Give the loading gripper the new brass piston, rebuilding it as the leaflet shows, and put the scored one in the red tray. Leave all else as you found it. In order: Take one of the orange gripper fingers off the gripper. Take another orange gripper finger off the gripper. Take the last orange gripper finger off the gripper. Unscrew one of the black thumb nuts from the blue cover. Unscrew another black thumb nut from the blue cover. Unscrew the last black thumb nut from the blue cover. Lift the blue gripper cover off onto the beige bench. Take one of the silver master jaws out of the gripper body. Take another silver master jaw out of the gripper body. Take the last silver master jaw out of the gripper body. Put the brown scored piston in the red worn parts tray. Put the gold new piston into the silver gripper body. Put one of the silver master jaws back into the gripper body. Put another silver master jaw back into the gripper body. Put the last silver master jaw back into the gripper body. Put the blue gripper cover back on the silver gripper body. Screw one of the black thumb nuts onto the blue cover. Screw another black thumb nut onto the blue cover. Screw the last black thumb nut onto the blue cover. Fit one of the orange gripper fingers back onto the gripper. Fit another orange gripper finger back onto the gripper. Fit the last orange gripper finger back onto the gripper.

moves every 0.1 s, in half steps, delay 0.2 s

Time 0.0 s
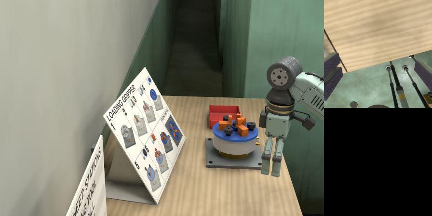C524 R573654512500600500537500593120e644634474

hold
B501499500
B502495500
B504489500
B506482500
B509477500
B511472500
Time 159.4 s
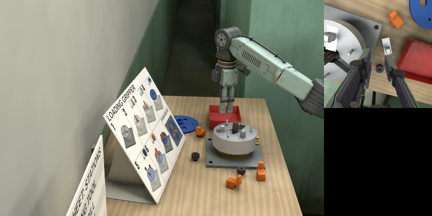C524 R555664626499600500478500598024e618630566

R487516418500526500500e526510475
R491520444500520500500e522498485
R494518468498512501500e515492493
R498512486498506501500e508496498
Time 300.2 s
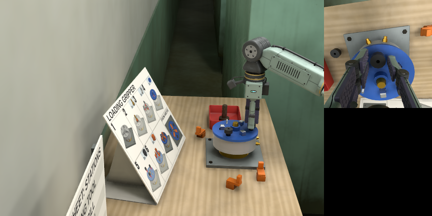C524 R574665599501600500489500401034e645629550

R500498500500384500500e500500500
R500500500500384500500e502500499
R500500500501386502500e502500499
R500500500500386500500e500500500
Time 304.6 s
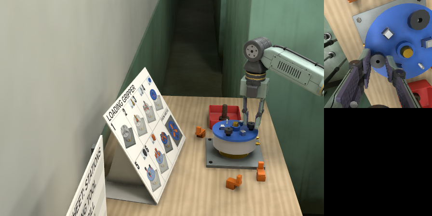C524 R575665600500600500412500548026e645631550

R496500499500616500500e496506499
R496500499500614500500e498502501
R496500499500616500500e503496501
R496500499501616502500e500500500
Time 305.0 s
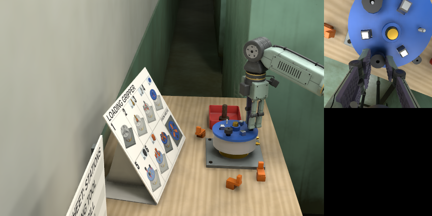C524 R575665599500600500465500594026e645631550

R496500501503616501500e499504498
R496500501503616501500e497506499
R496500501502614499500e503494501
R496500501500616500500e500500500
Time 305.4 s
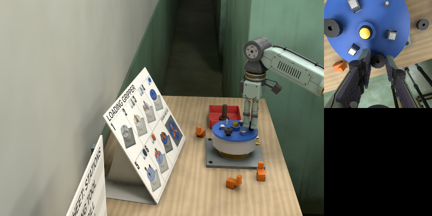C524 R575665599500600500544500590026e645631550

R496500501502614499500e500498500
R496500501502616499500e496506499
R496500501502618499500e498500501
R496500501502616499500e500498500
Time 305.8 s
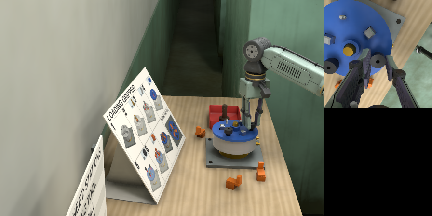C524 R575665599500600500598500520026e645631550

R498500501500606500500e500498500
R498500501501572502500
R499500503501532502500
R499500503
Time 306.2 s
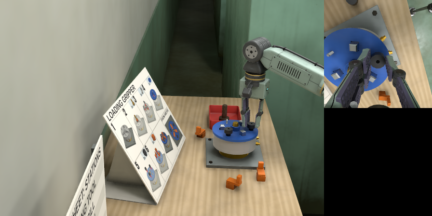C524 R575665599501600500583500444026e645631550

hold
R499500503500506500500
R499500503500524500500e494502502
R499500503500542500500e498500501
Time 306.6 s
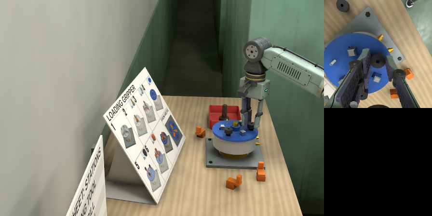C524 R575665599500600500575500434026e645632550

R496500501502534499500
R496500501500518500500
Re501496502
hold
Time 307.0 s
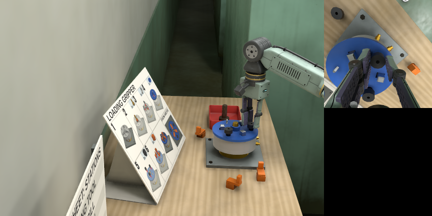C524 R575665599500600500562500422026e644632550

hold
R498500501501502502514
R498500501501502502508
hold
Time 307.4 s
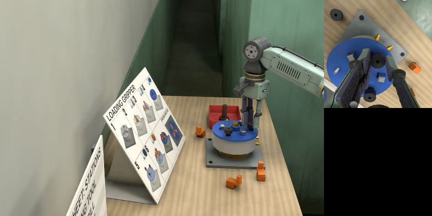C524 R575665599501600500560500420026e644631550

hold
hold
hold
hold
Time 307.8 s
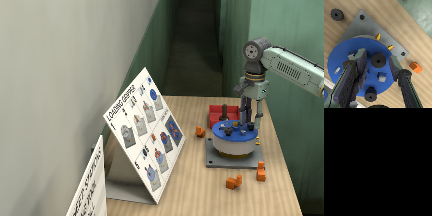C524 R574665599500600500559500419040e645632550

hold
hold
hold
R500486500
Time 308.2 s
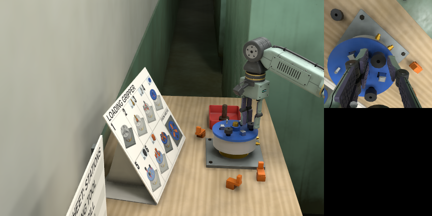C524 R574665599500600500559500419034e645632550

R499474503500498500500
R499466511500486500500
R500468521499472498500e497464516
R501474529500464500500
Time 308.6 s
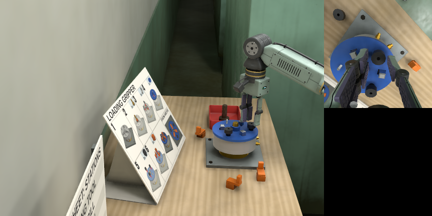C524 R574663599500600500559500419034e644631550

R501480535500460500500e488480514
R501488537500460500500e476500510
R500492540500462500500e469506510
R501496542500462500500e476498512
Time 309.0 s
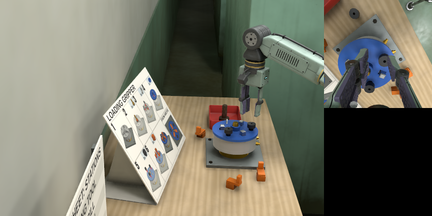C524 R575657606500600500579500438034e643625553

R501502542500462500500e476500512
R500506540500460500500e474506510
R500510540500462500500e476504510
R501514537502462499500e480502509
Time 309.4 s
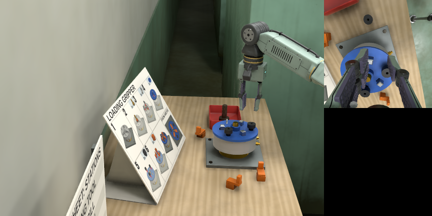C524 R575656614500600500593500462034e637625556

R501518537500462500500e484498509
R501522535500460500500
R500526534500460500500e483504507
R500530527501462502500e480518502
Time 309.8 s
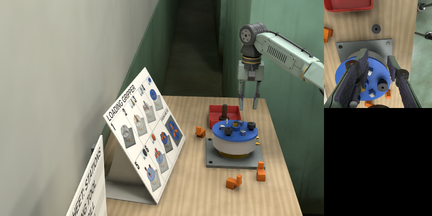C524 R575660622500600500599500489034e633625558

R499534523501462502500e484516501
R500536521500462500500e492504502
R500536519500460500500e499496503
R501538516500460500500e501496502
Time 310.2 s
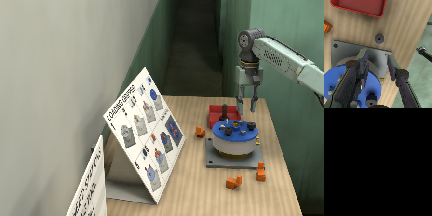C524 R575666628500600500599500516034e629627559

R500538513501460502500e503496501
R501538508503462501500
R501542508502462499500e494516495
R500542506500462500500e486530494
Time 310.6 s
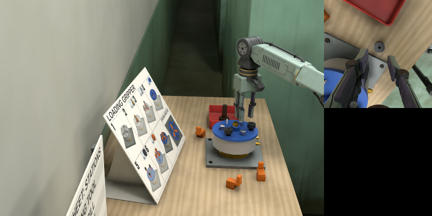C524 R575674631500600500590501544034e629626560

R499542504500462500500
R501534502500466500500
R501526502500474500500
R501516502500484500500
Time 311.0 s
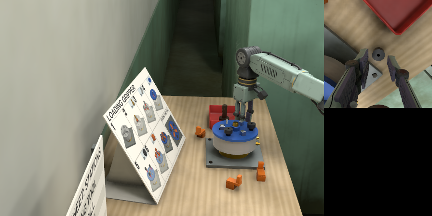C524 R575682632500600500575500566034e627630559

R500506500
hold
hold
R500508500
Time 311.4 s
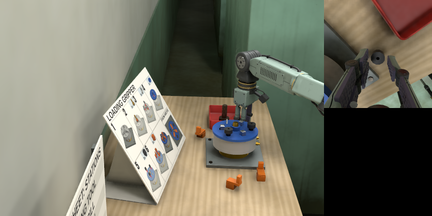C524 R575685632500600500568500573034e627630559

R500518500
R500522500500502500500
R500518500
hold
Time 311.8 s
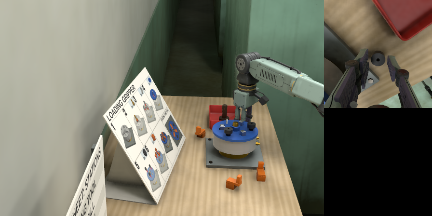C524 R575687632500600500568500573034e627631559

hold
hold
R500502500500500500483
hold
hold
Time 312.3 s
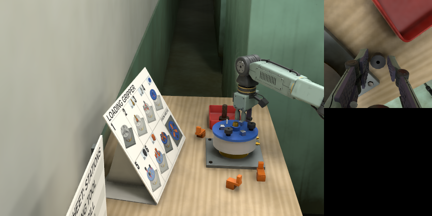C524 R575689632500600500569500573034e627633558

hold
hold
hold
hold
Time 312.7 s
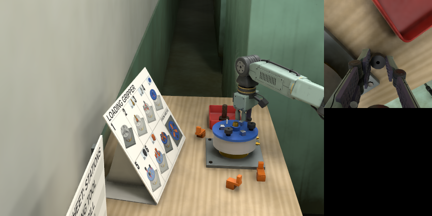C524 R575689632500600500569500573027e627633558

hold
hold
hold
R500486500500498500500
R500472500500494500500
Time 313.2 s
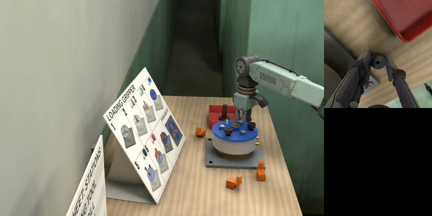C524 R575689632500600500569500573026e627633558

R499458498500482500500
R499450498500470500500e506478506
R497448497500464500500e501488504
R494450495500462500500e500486506
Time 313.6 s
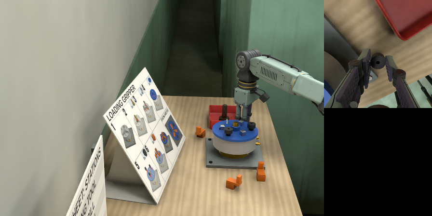C524 R575683632500600500562500578026e627631559

R491450492500460500500
R491452490498462501500
R488452487498462501500e502482508
R484454484500462500500e493500504
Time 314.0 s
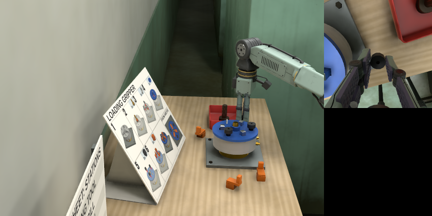C524 R574673631500600500538500593026e628627560

R481456481500462500500e488512502
R479460479500462500500e487510504
R476464476500462500500e494496506
R474468472500462500500e502486506
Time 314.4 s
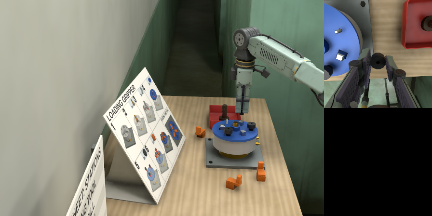C524 R571664628500600500515500599026e628625561

R471474469498462501500e497492505
R468478466498460501500
R466486465500462500500
R465492463500462500500e495502504
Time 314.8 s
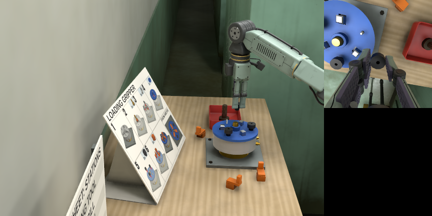C524 R565657622500600500487500599026e627624562

R466504465499462503500e494510500
R469516470499464503500e496508499
R481524479498474501500
R493526492500488500500
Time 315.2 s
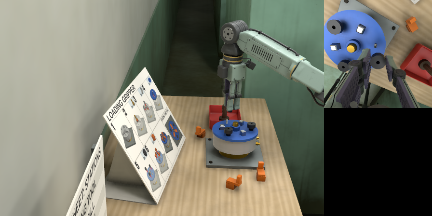C524 R557656614500600500457500590026e626625563

R500518500
hold
R500500500
hold
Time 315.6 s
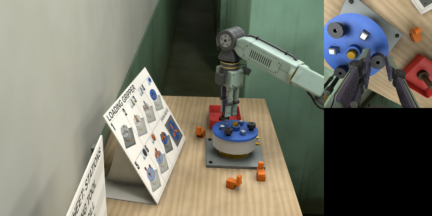C524 R556660612500600500450500586026e626626562

hold
R500502500
R498504501
R497510499
R500514500
R502518499
R500520500
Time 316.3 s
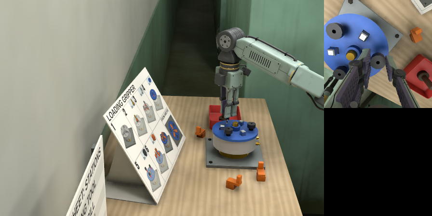C524 R556661612500600500450500586026e625627562

R498512501
R498502501
hold
hold
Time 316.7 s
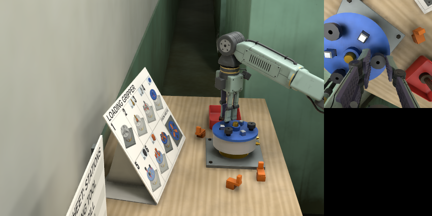C524 R556664612500600500450500586026e625629561

R498502501500544500500e495510497
R498502501500590500500
R498502501500616500500e493516498
R498502501500616500500e500504500
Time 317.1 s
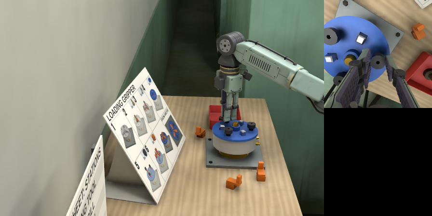C524 R556664612500600500458500591026e625629561

R498502501500618500500e500502500
R497502499502618499500e502498499
R497502499502618499500e502498499
R497502499500618500500e504494499
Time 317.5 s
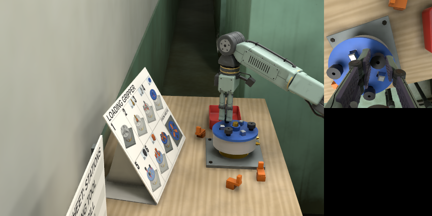C524 R556664612500600500547500588026e624632561

R497502499500616500500e497506499
R497502499500618500500e502498499
R497502499500616500500e498502501
R497502499500616500500e500498500
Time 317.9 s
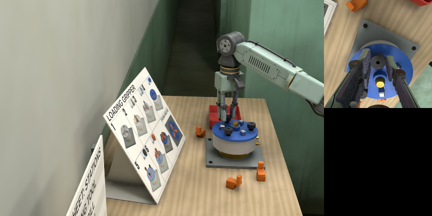C524 R556665612500600500594500534026e624631560

R495502497500616500500e498502501
R495502497500614500500e496504501
R495502497499616498500e499498503
R496502499499614498500e496502501
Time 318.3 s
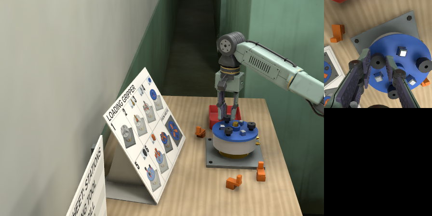C524 R556665612500600500583500445026e624631560

R496502499500614500500e501494502
R496502499500616500500e498502501
R494502500500616500500e492516501
R494502500500610500500
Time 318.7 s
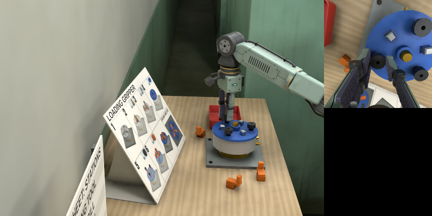C524 R556665612501600500516500401026e624631560

R494502500501574502500e489520499
R494502500501530502500
hold
hold
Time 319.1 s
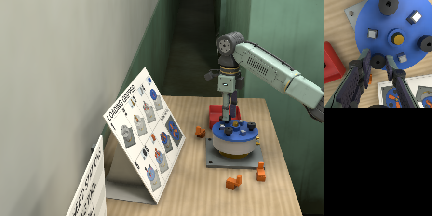C524 R556665612501600499456500410026e622635560

R494502502501500502515
R494502502501500502508
hold
hold
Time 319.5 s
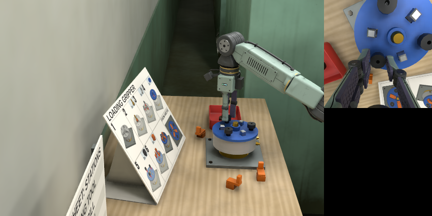C524 R556665612500600500455500410028e622635560

R502500499500492500500
R500500500500454500500e508488499
R500500500500412500500e513474502
R500498500500390500500
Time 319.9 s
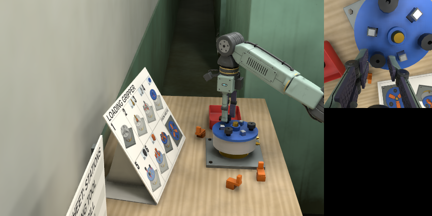C524 R556665612500600500460500408034e622635560

R499500498500386500500e518466503
R499500498500384500500
R502498499498386501500
R501500502499386503500e506490500
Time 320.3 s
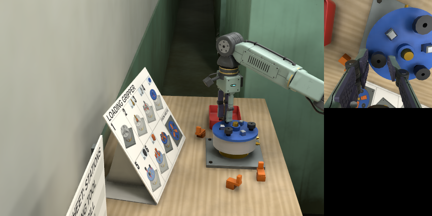C524 R555665612501600500536500407034e625629561

R500500500501384502500
R500500500501386502500e502500499
R500500500500384500500
R500500500500384500500e497506499
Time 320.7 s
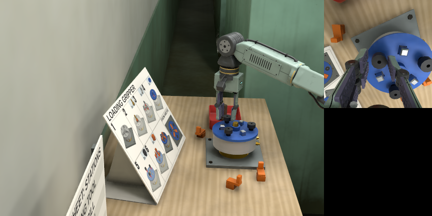C524 R555665612500600500588500453034e627626561

R499498498500386500500
R500500500500386500500e497506499
R500500500500384500500
R500500500500386500500e497506499
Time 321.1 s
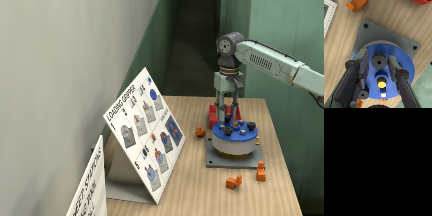C524 R555665612500600500591500542034e627626561

R500500500500384500500
R500500500500382500500e500500500
R500500500498384501500e503496501
R500500500498386501500e496502501
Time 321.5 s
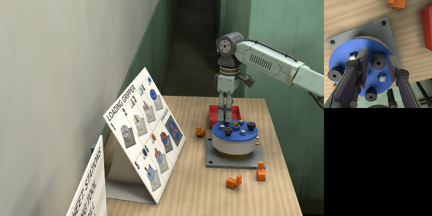C524 R555665612500600500531500595034e627626561

R500500500500384500500e500500500
R500500500501386502500e499504498
R500500500500384500500e500500500
R500500500500384500500e497504499
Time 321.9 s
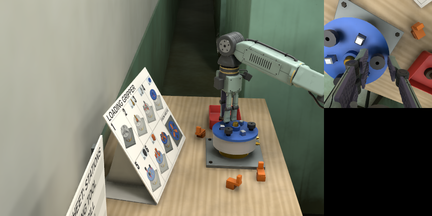C524 R555665612500600500452500587034e627625562

R500498500500384500500e498500501
R500500500500386500500
R500500500498386501500e502500499
R500500500498384501500
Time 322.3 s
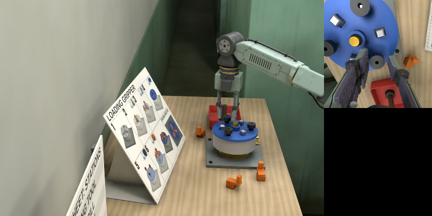C524 R556665612500600500403500524034e627626562

R500500500501392502500e503496501
R500498500500430500500
R500500500500472500500
R500500500
